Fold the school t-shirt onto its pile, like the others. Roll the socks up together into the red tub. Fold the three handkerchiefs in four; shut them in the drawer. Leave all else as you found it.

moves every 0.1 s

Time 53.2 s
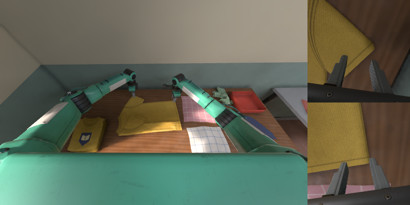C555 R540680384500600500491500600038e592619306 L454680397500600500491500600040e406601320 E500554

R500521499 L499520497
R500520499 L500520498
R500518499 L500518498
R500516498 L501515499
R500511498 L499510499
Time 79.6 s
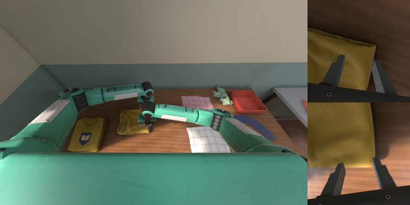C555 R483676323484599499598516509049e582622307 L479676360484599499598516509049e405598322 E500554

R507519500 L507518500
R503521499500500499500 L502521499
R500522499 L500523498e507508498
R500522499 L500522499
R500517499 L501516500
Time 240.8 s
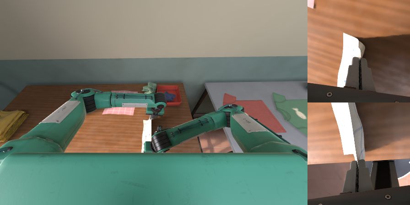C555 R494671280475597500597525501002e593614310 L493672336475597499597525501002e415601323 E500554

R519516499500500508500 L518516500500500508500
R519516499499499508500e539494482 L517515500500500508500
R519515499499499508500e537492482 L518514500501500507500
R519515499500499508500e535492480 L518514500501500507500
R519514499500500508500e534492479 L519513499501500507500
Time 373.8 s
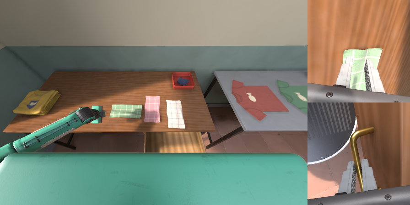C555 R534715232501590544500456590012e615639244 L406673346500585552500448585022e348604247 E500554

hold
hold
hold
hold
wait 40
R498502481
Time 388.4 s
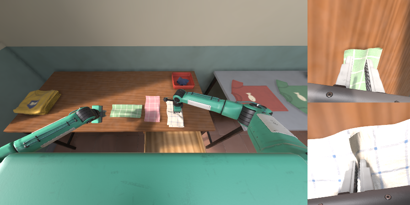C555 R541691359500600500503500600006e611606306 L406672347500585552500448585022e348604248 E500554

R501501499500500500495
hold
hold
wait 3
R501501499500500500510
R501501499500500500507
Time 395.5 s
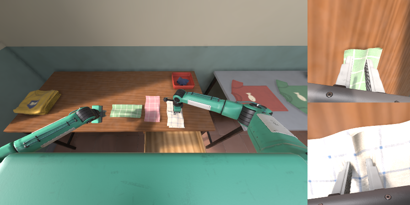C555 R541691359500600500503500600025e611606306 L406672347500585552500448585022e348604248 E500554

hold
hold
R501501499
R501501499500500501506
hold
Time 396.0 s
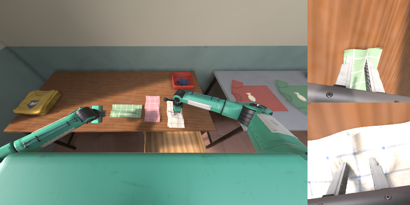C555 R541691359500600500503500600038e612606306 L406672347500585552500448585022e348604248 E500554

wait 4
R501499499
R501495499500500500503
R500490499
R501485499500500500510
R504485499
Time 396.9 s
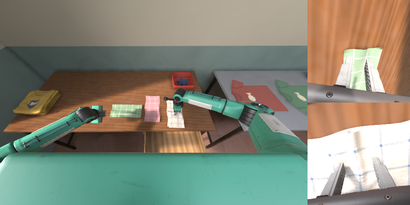C555 R541688359500600500503500600051e613605306 L406672347500585552500448585022e348604248 E500554

R508486499500500500510
R514489499
R520490500500500500507
R523493499
R523495499500500500503
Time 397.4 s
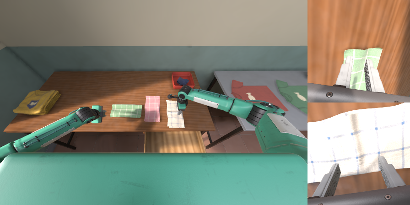C555 R549682359500600500503500600068e619602303 L406672347500585552500448585022e348604248 E500554

R518498499
R511499499
R506499499
hold
hold
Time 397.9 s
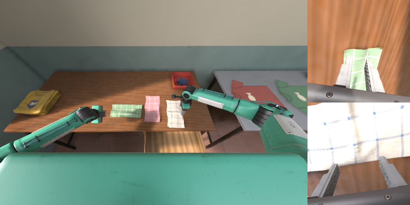C555 R554682359500600500503500600071e622600301 L406672347500585552500448585022e348604248 E500554

hold
R501501499
R503503498
R505506497
R507509496
R506512497
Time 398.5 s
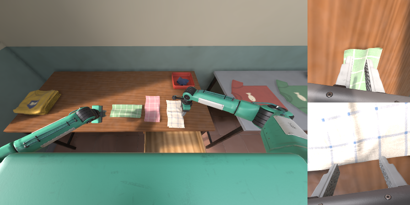C555 R556685358500600500503500600071e623601300 L406672347500585552500448585022e348604248 E500554

R505513497
R503513498e497503501
R501512499
R500508500501500500500
R500505499
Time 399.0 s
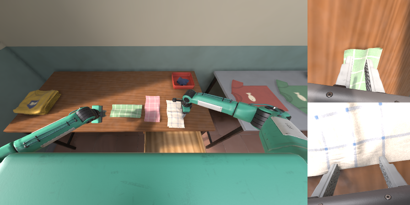C555 R557691358500600500503500600071e622603299 L406672347500585552500448585022e348604248 E500554

R501502499
hold
hold
R501501499500500500492
hold
hold
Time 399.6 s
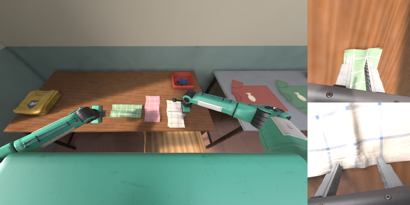C555 R557691358500600500503500600063e622603300 L406672347500585552500448585022e348604248 E500554

hold
R501501499500500500494
hold
hold
R501501499500500500492
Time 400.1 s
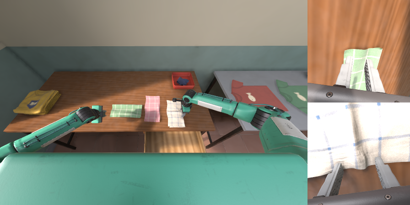C555 R557691358500600500503500600057e622603300 L406672347500585552500448585022e348604248 E500554

hold
hold
hold
R501501499500500500494
hold
R501501499500500500493
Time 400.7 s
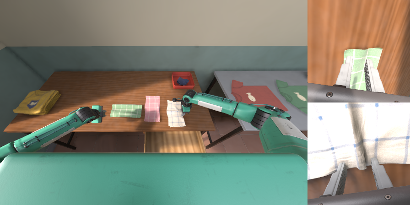C555 R557691358500600500503500600043e622603300 L406672347500585552500448585022e348604248 E500554

hold
R501501499500500500493
hold
R501501499500500499493
hold
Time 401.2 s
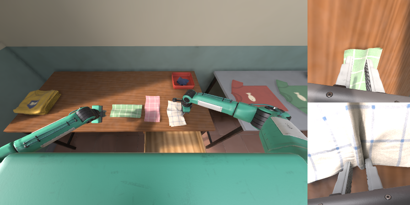C555 R557691358500600500503500600023e622603300 L406672347500585552500448585022e348604248 E500554

hold
hold
R500501498500500500492
hold
R501501499
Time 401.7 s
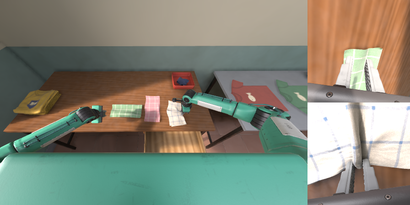C555 R557691358500600500503500600016e622603300 L406672347500585552500448585022e348604248 E500554

R501501499
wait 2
R501499499500500500503
R501497499500500500506
R500494499
R499491499500500500505
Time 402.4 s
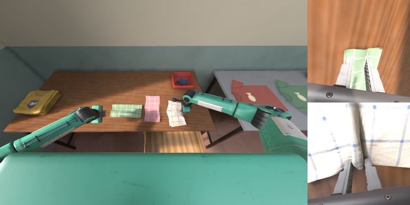C555 R557690358500600500503500600022e622603299 L406672347500585552500448585022e348604248 E500554

R494491500
R488492500501500500504
R484495500
R483497500500500500500
R482499501
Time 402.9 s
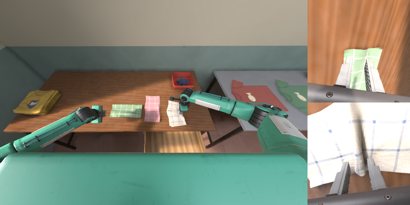C555 R551687358500600500503500600031e619603302 L406672347500585552500448585022e348604248 E500554

R481499500
R483500500
R485501500
R491503500
R496504499500500500497
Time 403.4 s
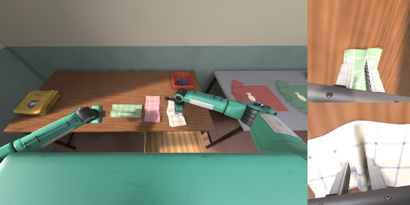C555 R543688359500600500503500600031e614605305 L406672347500585552500448585022e348604248 E500554

R500505499
R501504499
R501502499
hold
hold
R501500499500500500494
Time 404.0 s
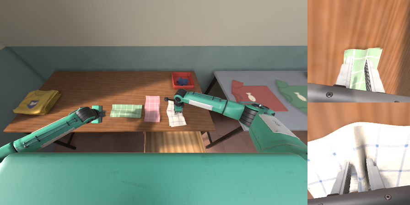C555 R542689359500600500503500600028e613606305 L406672347500585552500448585022e348604248 E500554

hold
hold
hold
R500499499500500501492
hold
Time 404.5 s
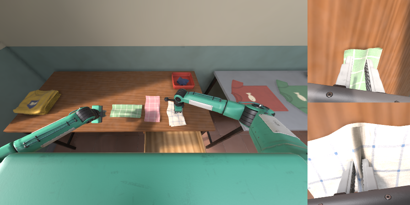C555 R542690359500600500503500600014e613606305 L406672347500585552500448585022e348604248 E500554

hold
hold
R501499500501500500495
hold
hold
hold
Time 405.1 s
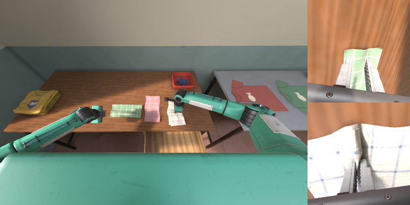C555 R543690359500600500503500600007e613606305 L406672347500585552500448585022e348604248 E500554

R500500499500500500495
hold
hold
R501500499
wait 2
R501498499
R501495499
R500490499
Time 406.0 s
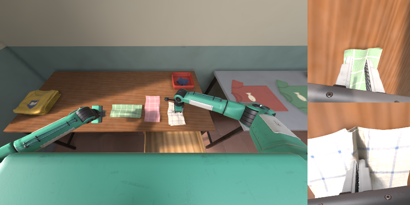C555 R543689359500600500503500600003e613606305 L406672347500585552500448585022e348604248 E500554

R500486499
R501482499e503490504
R501480499
R500478499
R500479499
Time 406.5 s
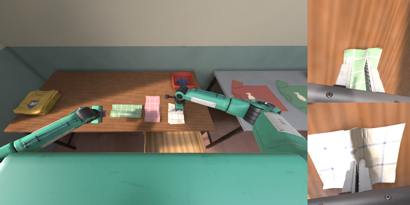C555 R542680359500600500503500600003e616602306 L406673347500585552500448585022e348604248 E500554

R501479499
R501479499
R501479499
R500479499
R500479499
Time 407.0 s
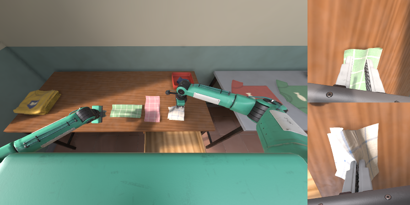C555 R542670359500600500503500600003e618598306 L406673347500585552500448585022e348604248 E500554

R500479499
R501479499
R501479499
R501481499
R500484499
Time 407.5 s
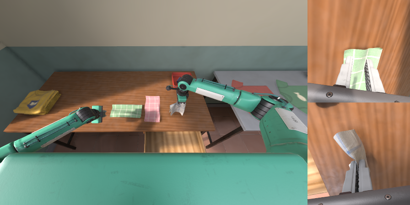C555 R543659359500600500503500600003e620594307 L406673347500585552500448585022e348604248 E500554

R500488499
R501492499
hold
hold
hold
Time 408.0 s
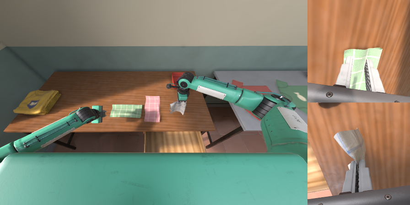C555 R543656359500600500503500600003e620593307 L406673347500585552500448585022e348604248 E500554

hold
hold
hold
hold
hold
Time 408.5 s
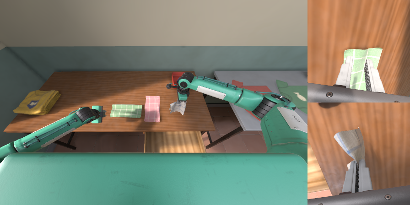C555 R543656359500600500503500600003e620593307 L406673347500585552500448585022e348604248 E500554

hold
hold
hold
hold
hold
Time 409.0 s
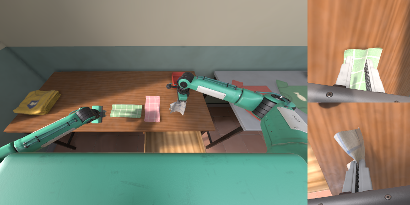C555 R543656359500600500503500600003e620593307 L406673347500585552500448585022e348604248 E500554

hold
hold
hold
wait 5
R499499496500501500500
R496498491500504500500
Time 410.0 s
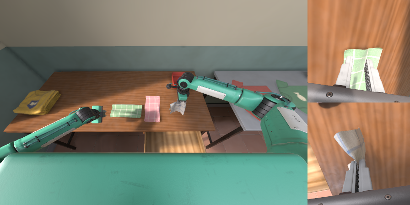C555 R542656358500600500503500600003e620593307 L406673347500585552500448585022e348604248 E500554

R493497484500507500500
R490497479500511500500e499502500
R487497473500514500500
R484497470499515500500
R483498469499516500500
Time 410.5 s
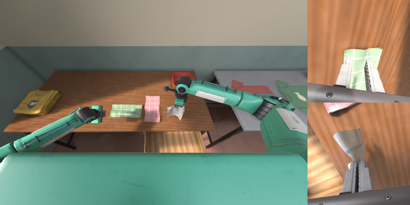C555 R536655347500600500524500597003e620595306 L406672347500585552500448585022e348604248 E500554

R483498471500516500500
R484498472500516500500
R484499472500516500500
R483500473500517500500
R482500474499517500500
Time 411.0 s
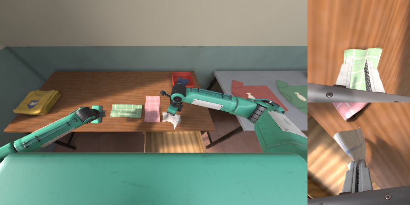C555 R527654333500600500551500586003e616601306 L406672347500585552500448585022e348604248 E500554

R482500475499516500500
R482501475500516501500
R482502475500516500500
R482503475500516500500
R482504476500516500500
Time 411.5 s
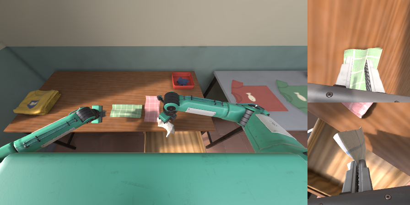C555 R517655321500600500574500568003e609609306 L406672347500585552500448585022e348604248 E500554

R481505476500516500500
R481505478500517500500
R481506479500517501500e481516498
R482507481500516501500
R482508483500516500500
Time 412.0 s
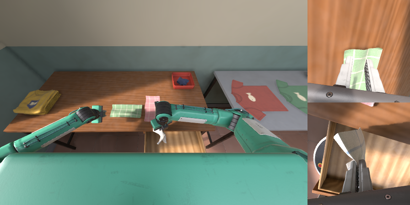C555 R507658310500600500590500543003e599618305 L406672347500585552500448585022e348604248 E500554

R483508486500516500500
R483510488500516500500
R484514490500514500500
R485519491500512500500
R485525493500511501500
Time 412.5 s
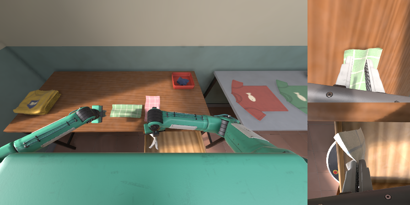C555 R498665304500600500598500518003e589627301 L406672347500585552500448585022e348604248 E500554

R485530494500511501500
R488532495501510500500
R489529496501509500500
R493521498500506500500
R496513499500504501500
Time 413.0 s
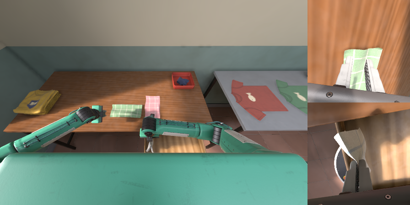C555 R492680302500600500600500501003e584634295 L406672347500585552500448585022e348604248 E500554

R499505499
R500501499
R500499499500500500500
hold
R501499499
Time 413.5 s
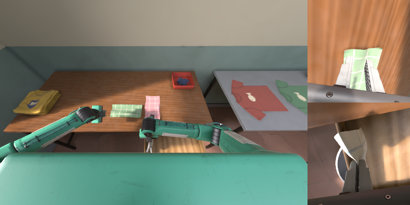C555 R491682302500600500600500500003e583635294 L406672347500585552500448585022e348604248 E500554

hold
hold
hold
hold
hold
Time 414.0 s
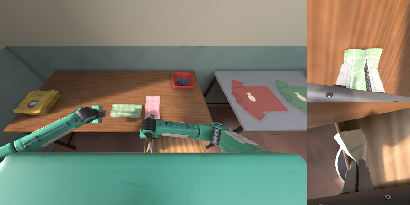C555 R491682302500600500600500500003e583635294 L406672347500585552500448585022e348604248 E500554

R501502499
R501505499
R502510499500500501500e504499499
R504514500500500502500
R507517500500500503500
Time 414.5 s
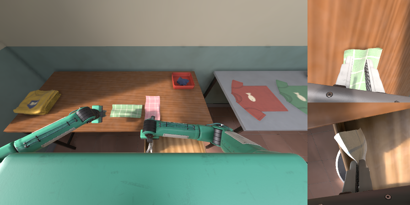C555 R492687302498600500600502500003e585635293 L406673347500585552500448585022e348604248 E500554

R509517499500500504500
R511515499501500505500
R514513499501500507500
R517512499500500508500
R519512500500500508500
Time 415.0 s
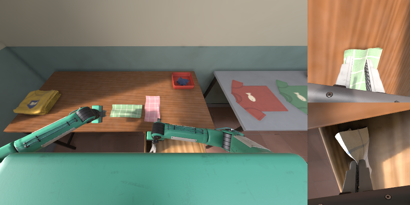C555 R499695302487599500599513500003e596635287 L406673347500585552500448585022e348604248 E500554

R518512500500500508500
R517512500500501508500
R517512499500501508500
R516513499500500508500e523493489
R516513499500500508500e522492490
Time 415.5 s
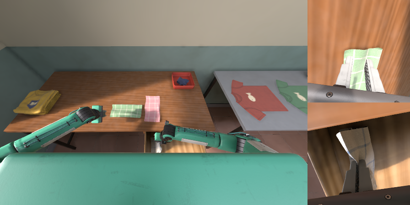C555 R507702302473596500596527500003e609633279 L406672347500585552500448585022e348604249 E500554

R516513499500500507500
R517513499501500507500
R517513500501500507500
R517512500500500507500
R517511499500500506500
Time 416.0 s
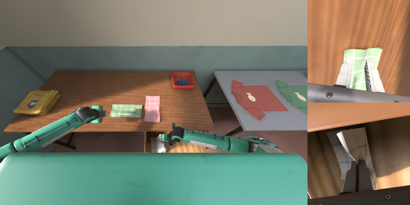C555 R515708302462592500592538500003e618629273 L406672347500585552500448585022e348604249 E500554

R518511499500500505500
R518512500500500505500
R518512500500500505500
R517511499500500505500
R516509499500500505500
